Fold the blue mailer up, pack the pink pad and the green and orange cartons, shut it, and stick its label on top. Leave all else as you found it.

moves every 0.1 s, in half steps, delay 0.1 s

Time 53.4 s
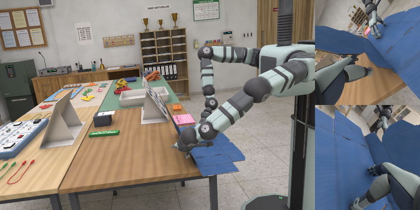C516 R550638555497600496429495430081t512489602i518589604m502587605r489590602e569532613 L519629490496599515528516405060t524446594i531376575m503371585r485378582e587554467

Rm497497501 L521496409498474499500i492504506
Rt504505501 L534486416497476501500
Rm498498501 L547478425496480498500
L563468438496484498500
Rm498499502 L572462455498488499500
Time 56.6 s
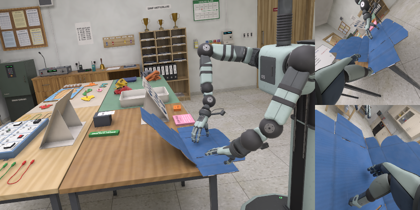C516 R549634557498600498434497425081t516492604i518589604m502592605r489590602e570528615 L559625464490598516552519417058t524446594i523379581m503371585r485378582e615527440

R475498514498462499500 L594520512507500504500
R478502511497466501500t499499500 L594520512505500503500
R485508508497472501500 L595520517505500503500
R492520507500482500500 L592522522
R498528504 L584524525504500502500
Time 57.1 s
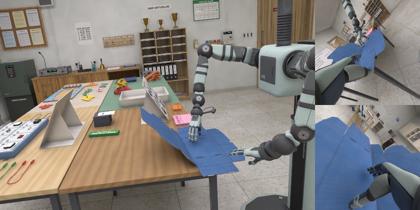C516 R542635559498600496461496408081t513489603i518589604m504590606r489590602e570529618 L584631468487597521551525418058t524446594i523379581m503371585r485378582e625528434

R501524503 L559518520
R501510503 L527508510
hold
hold
Rt500502501m499499500
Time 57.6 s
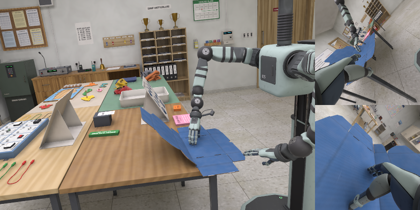C516 R542638559498600496464496407081t513488603i518589604m504590605r489590602e569533617 L596635471486596523551527418058t524446594i523379581m503371585r485378582e628530433

R503512504 L501498503
R503516504
R503520504
R502522505t500504501
R502524505t500505502
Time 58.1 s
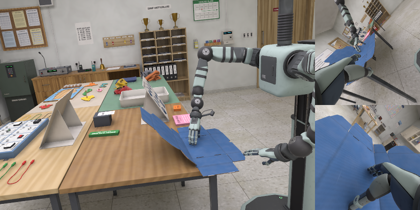C516 R542638559498600496464495407081t513487602i518589604m503589605r489590602e569533617 L596634471486596523551527418058t524446594i523379581m503371585r485378582e628530433

Rt500506502
Rt500507503m499502501
Rt500508503
Rt500509503
Rt500509503m499503501
Rt500510503
R503524506t500510503m499503501
Rt500511503 L499500502
Rm498504501 L515514526e510516494
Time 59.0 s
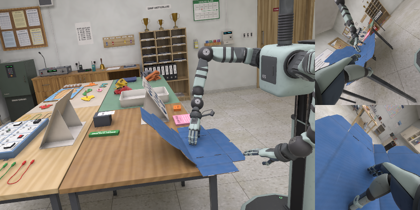C516 R542638559498600496464495407081t513486602i518589604m504589605r489590602e569533617 L596634471486596523551527418058t524446594i523379581m503371585r485378582e628530433

Rt500512503 L537532558502500501500
R503526506t500513504 L553542578504500502500
L557544585
R502524505t501513504 L550542581502502501500
Rt501513504m499504501 L539536575502502501500
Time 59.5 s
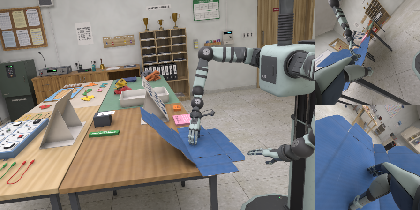C516 R542638559497600496464495407081t512488603i518589604m503589605r489590602e569533617 L606643486484596525551529419058t524446594i523379581m503371585r485378582e632541430

Rt501513504 L528534571
L510536583
L491538593
L470540586503500499500
L452544569
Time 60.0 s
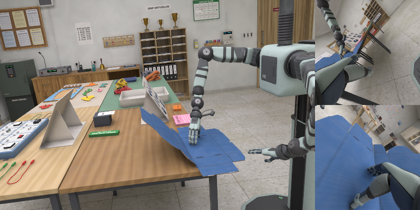C516 R542638559497600496464495407081t512489603i518589604m503590606r489590602e569533617 L611652507484595525550530419058t524446594i523379581m503371585r485378582e625560434

Rt501513503 L438546553
R501524503m498503500 L436540543
L445516534
L462486525498500499500
R503522504 L480450512496500498500
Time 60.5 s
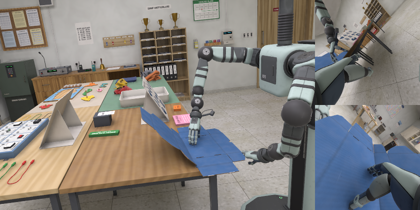C516 R542638559498600496464495407081t513489603i518589604m504590606r489590602e569533617 L597662521484595526550531419058t524446594i523379581m503371585r485378582e611572446

Rm498503499 L494426503495500497500
L489412499495500497500r500498496
Rt500513503m499501499 L477412497493500496500r499496494
Rm501501500 L459418496488500493500e493406487
L446430496484500491500r498496493
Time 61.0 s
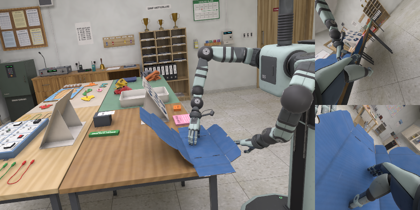C516 R542638559498600497464497407081t514490603i518589604m501591605r489590602e569533616 L593645522487597522551525418058t524446594i523379581m503371585r486379582e609556442

R506524506t499512503m502499501 L429444494482502488500r498497495
L419462491478500486500r496495493
Rt500511503m502497501 L419482491477498488500r494496496
R505526507m503497501 L433500494481498490500r491500501
Rt500510502m503496501 L459504496488498493500r488504505
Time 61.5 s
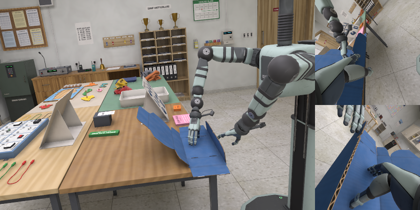C516 R541638559498600497463497407081t512491604i518589604m502593605r489590602e569533616 L577633519498600504552505415058t524446594i523379581m503371585r489378580e599534450

Rm503495501 Lr488505505
Rt500510502 Lr488505504
Rm502494501 L505502498502498501500r492503502
Rm502494502 L541502504514498508500r497501500
Rt499511503m502494502 L578508510525498513500r504498498e558564429
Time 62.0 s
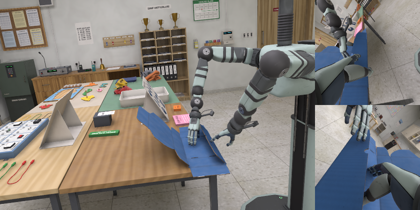C516 R541638559498600497463497407081t513489603i518589604m503592604r489590602e569533616 L573633519500600500552500414058t524446594i523379581m503371585r479380584e596531454

Rm502493502 L594528512528498515500r512495494
L588542506525498513500r512495493
L573534473516498509500r507498498
Rm502492502 L559512441r499501502
L552494419501500503500
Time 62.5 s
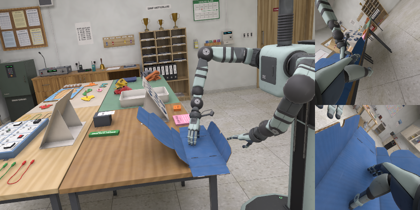C516 R541638559498600497463496407081t513489603i518589604m503592605r489590602e569533616 L593640519488597520551523417058t524446594i523379581m503371585r489376578e612550439

L547484416r496502503
Rt498511503m502491502 L534482428496502498500r498501501
L523480440492504494500e540440492
L512480443487506491500e489422508
Rt499511503m502491502 L496474444480508487500e461408522
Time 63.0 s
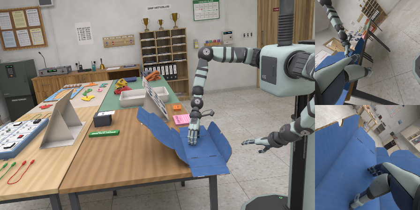C516 R541638559497600497463496407081t512489603i518589604m503591605r489590602e569533616 L604636499488597519550522416058t524446594i523379581m503371585r485378582e636540429

Rm502490502 L486470445472510485500e449402536
L480468448468512483500e443404547
L479472455470512484500
R509526509m502490502 L485482474482508491500
Rm502489502
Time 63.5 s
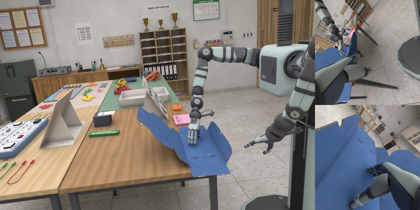C516 R541638559498600496463496407081t513489603i518589604m504591605r489590602e569533616 L601629484501600497543496410058t524446594i523379581m503371585r485378582e624517439

hold
Rm501489502
hold
hold
Rt499512502 L500500504
Rt499511502m502488502
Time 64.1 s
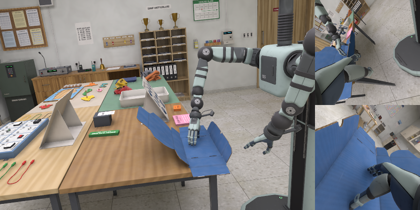C516 R541638558497600496463495407081t512489603i518589604m503591605r489590602e569533616 L601628483503600494542493409058t524446594i523379581m503371585r485378582e623515440

L500500504
hold
Rt500512503
hold
Rt500512503 Lt500505504i499508509m500512512r501512510
Lt494529510i496543524m500561520r504550521
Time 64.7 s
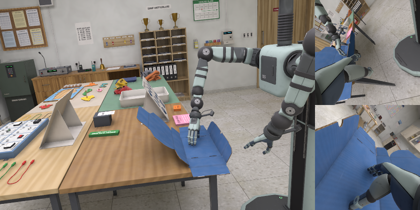C516 R541638558498600496463496407081t512488603i518589604m504590605r489590602e569533616 L601628483503600494542493409058t524446594i523379581m503372585r485378582e623515440

Rt500513503 Lt491540510i495546523m500557518r504545519
Lt491538507i496531513m500538506r503529509
Lt493530502i498512503m500505499r501507500
Rt500514503m501488501 Lt496519500i500498501m500493500r500497500
Rt500514504 Lt498517499i500497501m500490500r500493500
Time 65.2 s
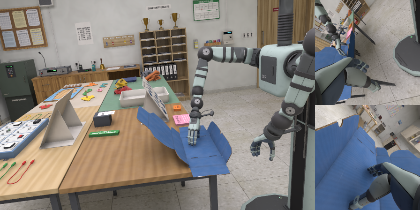C516 R541638558498600496463496407081t513488603i518589604m504590605r489590602e569533616 L601628483503600494542493409055t515491606i518422605m503425606r490423602e623515440

Lt499515498i500494500m500489499r500493500
Lt499513498i500491499m500490500r500493500
Rt500514504 Lm500493500r500495500
Lr500495500
Rm501490502
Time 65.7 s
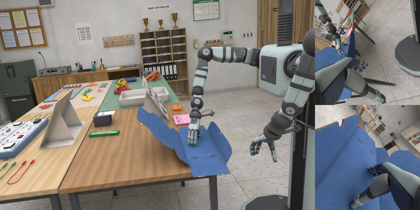C516 R541638558497600496464495407081t512489603i518589604m504589605r489590602e569533616 L601628483503600494542493409081t513510603i518411604m503411606r489413602e623515440

hold
Rt500514503
hold
Rt501514503m500490502 L490504497496504498500
L459514478490518497500
L439518474488526496500
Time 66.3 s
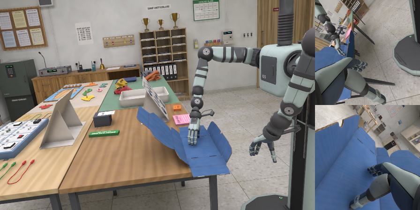C516 R541638559498600497464496407081t512489603i518589604m503589605r489590602e569533616 L600629482503600492540492409081t513510603i518411604m503410606r489410602e622515440

L444516506491520495500
L465512545495510497500
L481508565
Rm500491502 L480504559
L458500523502502501500
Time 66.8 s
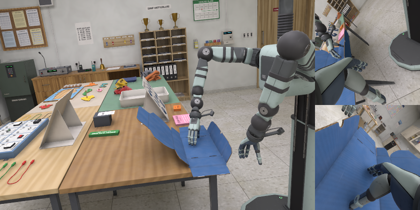C516 R541638559498600496464496407081t512489603i518589604m503589605r489590602e569533616 L589632488504599486528485405081t513510603i518411604m503410606r489410602e608517449

L437496491502504501500
Rt502514503 L425492487500504500500
L425488501500504500500
L423484513500506500500
L427484527500508500500r500499500
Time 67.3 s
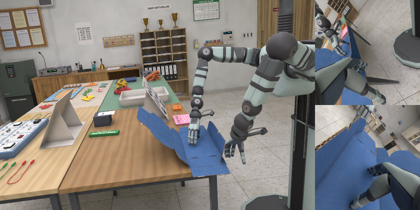C516 R541638559498600496464496407081t512489603i518589604m503589605r489590602e569533616 L572630489504599486525486404081t513510603i518411604m503410606r490411602e601517454

L438488544500512500500
L453492559500516500500
Rm501492501 L468498572500518500500
L484504576500516500500
Rt502514503 L507514572500510500500e476514532
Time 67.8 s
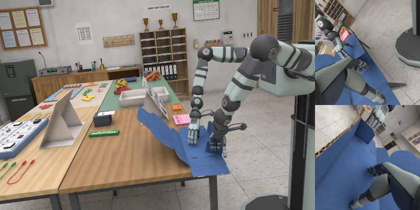C516 R541638559498600496464496407081t512489603i518589604m504589605r489590602e569533616 L559628502502599486512486402081t513510603i518411604m503411606r490410602e592518466

R509526509t502513503 L518518560
Rt502512503m500492502 L516512534i500497499
L500506500
Rt502511502 L474508459502498501500
Rt502510502 L464510424506494501500i501499500
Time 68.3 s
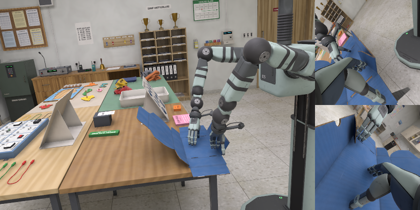C516 R541638559498600496464496407081t513490603i518589604m504590605r489590602e569533616 L561631510502599486509486401081t513510603i517410604m503410606r490410602e588521471

Rt502509502 L478506402514488503500
Rt502508502 L496500398517482502500
Rt502507501 L493496403512474502500i500501500
Rt501506501 L475494416504468502500
Rm500493501 L453496436496464498500
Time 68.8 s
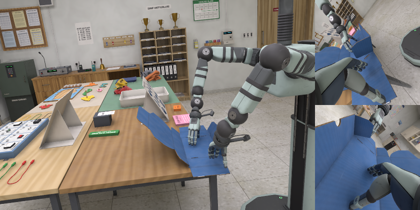C516 R541638559497600496464496407081t512489603i518589604m503589605r489590602e569533616 L555631486501600497525497403081t513510603i518412605m503410606r490410602e597526455

Rt502504500 L432498454493468496500
L412502473494476499500
L399504489496484500500
Rt502505501 L394506500497488501500
Rt502506502 L394508507499490502500
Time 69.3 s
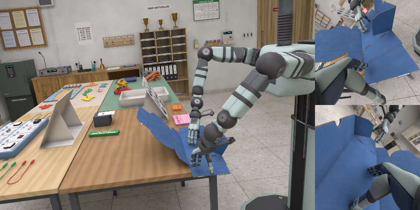C516 R541638559498600497464496407081t512489602i518589604m503589605r489590602e569533616 L535631476504600494546492412081t512510603i518415605m503410606r490410602e594532456

L397508515499492502500
L411508527499494502500
Rm500494502 L441508555499496502500
Rt502506501 L479502564
L523488537
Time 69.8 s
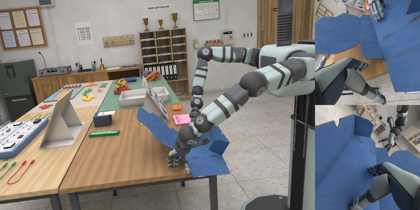C516 R541638558498600496464496407081t512488602i518589604m503588605r489590602e569533616 L514633485504600494552493415081t512510603i518415605m503410606r490410602e585549470

Rm500495502 L557476503498498499500e518430462
Rt502506501 L574468492496498498500i500496499e528418456
L575466504496500495500i501495499e526426469
L566466529494502494500i501495498e520432488
L555472554494502494500
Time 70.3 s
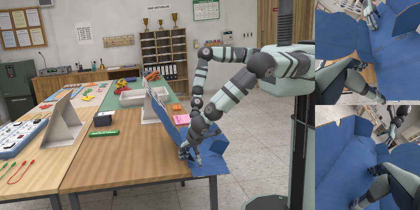C516 R541638559498600497464496407081t512489602i518589604m503590606r489590602e569533616 L529627487506599491552490415081t512510603i517412604m503410606r490410602e589532464

Rt503505501 L537482570495500497500
Rm500493501 L521490579496500498500
L506500582
L491510579
R507526508 L481524569i500500501
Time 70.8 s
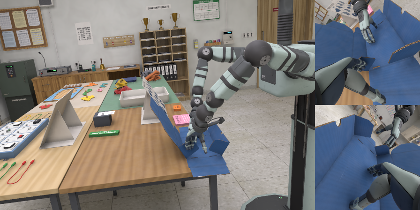C516 R541638559498600497464496407081t512489602i518589604m503590605r489590602e569533616 L536624506507599488552486416081t512510603i518410603m503411606r490410602e589523469

L478528554i500501501
L486518531
L502502513500502500500
L529486504504506502500
L551474507505510503500r499499499
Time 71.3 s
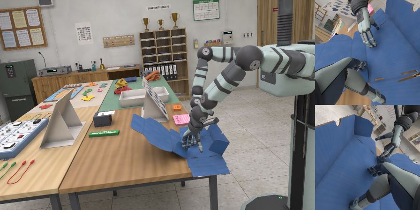C516 R541638559498600497464496407081t513489602i518589604m504590605r489590602e569533616 L533627515507599488551486415081t513510603i518411604m503410606r490411603e584527477

L562470508505512503500
L562470511505514503500e525468470
Rm499494501 L562470511506514501500
L553472510506510501500r501500500
L531484505502506501500
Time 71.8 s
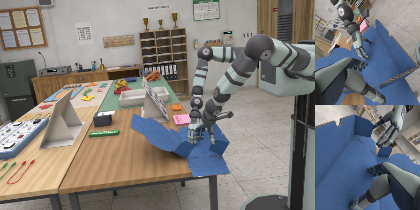C516 R541638559498600497464496407081t513489602i518589604m504590605r489590602e569533616 L549620518503600493541492409081t513510603i518411604m503410606r489410602e590518470

L510496503
hold
hold
hold
hold
L500500500
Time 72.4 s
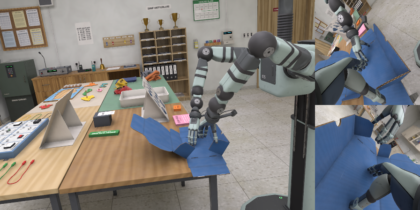C516 R541638559498600497464496407081t513489602i518589604m503590605r489590602e569533616 L552619518503600493540492408081t513510603i518411604m503410606r490410602e592516468

L501500498
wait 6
Rm499494502
hold
hold
hold
hold
L479502493503508499500t500498501i500502501m500502500r500503500
L457504486504514500500t500496501i500505501m500505499r500506500
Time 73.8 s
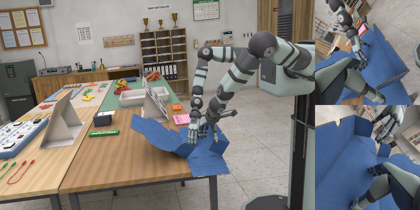C516 R541638559498600497464496407081t513489602i518589604m503590605r489590602e569533616 L552619518503600493540492408081t513510603i518411604m503410606r490410602e592516468

L448504483504518500500t500495501m500505500
Rm499493501 L449504484504518502500t500495501i500505501m500505500r500506500
L451504485505518503500i500501499m500506500r500506500
L449504484505518503500i500499499r500506500
L449502484504518500500i500497498m500505500r500506500
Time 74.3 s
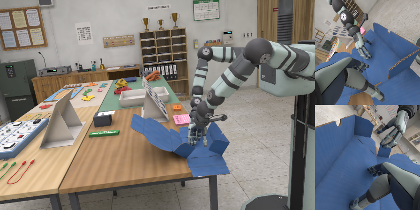C516 R541638559498600497464496407081t513489602i518589604m503590605r489590602e569533616 L540619514501600496525496403074t512505604i518420607m503417605r490418602e589522470

L449504484504516500500t500498499i500497498m500505500r500506500
L453508486504516502500t500498499i500496498m500505500r500506500
L458512489504514502500t500497500i500492498m500505500r499505500
L471520496t500495500m500505500r499505500
L482526499t500495500m500505500r500505500
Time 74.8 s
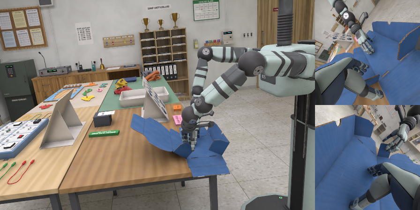C516 R541638559498600497465496407081t513489602i518589604m503590605r489590602e569533616 L527621509500600500511500401067t513501604i517420607m503425605r490427602e584533473

L491518500m500505500r500505500
L497506501t500496500m500505500r500505500
Lt500495500m500505500r500505500
Rm500494502 Lm500505500r500505500
Lt500496500m500505500r500505500
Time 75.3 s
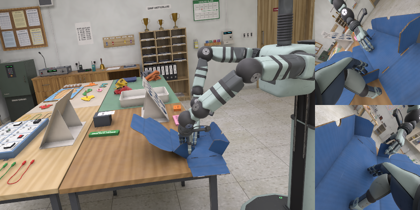C516 R541638559498600497465496407081t513489602i518589604m503590605r489590602e569533616 L525624509500600501510501400060t513495605i518413605m503432605r489435602e583538475

Lt500496500m500505500r500505500
Lt500496500m500505500r500505500
Lt500496500m500505500r500505500
Lt500496500m500505500r500504500
Lt500496500m500505500r500505500
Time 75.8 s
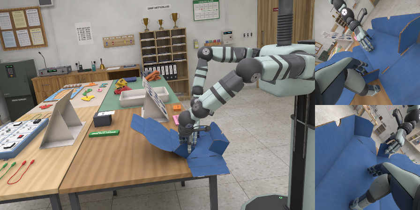C516 R541638559498600497464496407081t513489602i518589604m504590605r489590602e569533616 L525624509500600500510500401050t513489605i518413605m503440605r489442602e583538475

Lt500496500m500505500r500504500
Lt500496500m500505500r500504500
Lt500496500m500505500r500505500
Rm499494501 Lt500496500m500505500
Lt500496500m500505500r500505500
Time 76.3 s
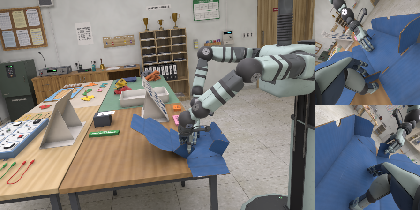C516 R541638559498600497464496407081t513489602i518589604m504590605r489590602e569533616 L525624509500600500510500401041t513483605i518413605m503447605r489448602e583538475

Lt500496500m500505500r500505500
Lt500496500m500505500r500505500
Rt503505501 Lt500496500m500505500r500505500
Lt500495500m500505500r500502500
Lt500497499i500502500m500500499r500484500
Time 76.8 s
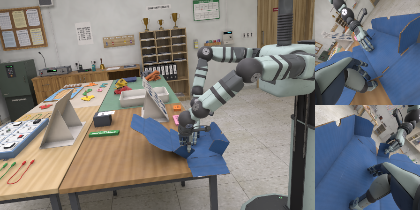C516 R541638559498600497464496407081t513489602i518589604m503590605r489590602e569533616 L525624509500600501510500400032t513478605i518413605m503455605r489454603e583538475

Lt501490497i500506501m500501498
L502502501t501485494i500510502m500502497
L516504509t501485495m500504498
L530508516t501491497
L538514518i500503501m501507497r500501499
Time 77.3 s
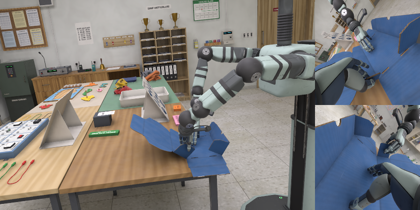C516 R541638559498600497464496407081t513489602i518589604m503590605r489590602e569533616 L526624510500600501510501400019t513470602i518422607m503454605r489439603e583537474

L537518520498496499500m501508497
L532522521500488500500t501494498i500503500m501509496r500503499
L524522522500478500500t500499500i500499500m500506498r500501500
L519524519501470498500t500500501i500496499e506506485
L513524518499468497500t500501501i500495499m500504499e505510487
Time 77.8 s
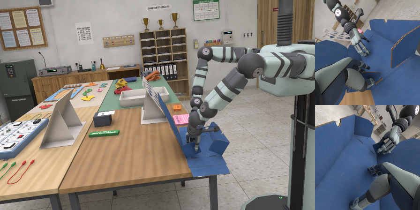C516 R541638559498600497465496407081t513489602i518589604m503590605r489590602e569533616 L534629515499600500518500402016t513469602i517426608m504457604r489441602e584533473

Rt504505501 L509528514498474499500t501497500i500499500r500501500e500514496
L503530511500482500500t501497499i500497499m500501499
L501534507500488500500
L500532504500490500500t502495498i500498499m500502499
L500520504t501498499i500497499
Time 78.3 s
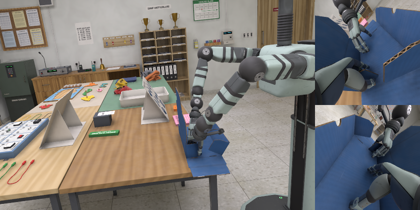C516 R541638559498600497465496407081t513489602i518589604m503590605r489590602e569533616 L536636518500600500538500407018t513471603i517423608m504457604r489441602e584537471

Lt501496499i500496499m500503499
Lt501495498i500497499m500504498
R507528508t504505501m499493502 Lt501493498i500498499
Lt502491498i500499500m500505498r500501500
L501516498t502490497i499500500
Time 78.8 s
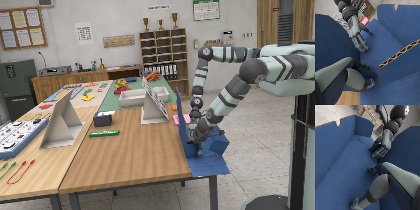C516 R541638559498600497465496407081t513489602i518589604m503590605r489590602e569533616 L536637519499600502540502408016t513470603i518426608m503457604r489442602e584538471

L501520498m501506497
L501524498t501490496i500501500m501505498r500501500
Rm500493501 L501526498
hold
hold
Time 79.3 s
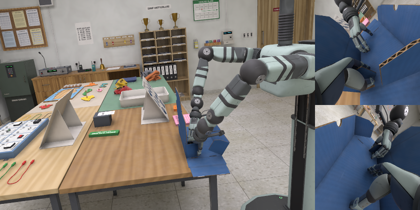C516 R541638559497600497465496407081t512489602i518589604m503590605r489590602e569533616 L536637519499600503540504408014t513468602i518426608m503456605r489443602e584539471

L502528496
hold
Li499501499
hold
hold
Lt501490496m501506498r500502500
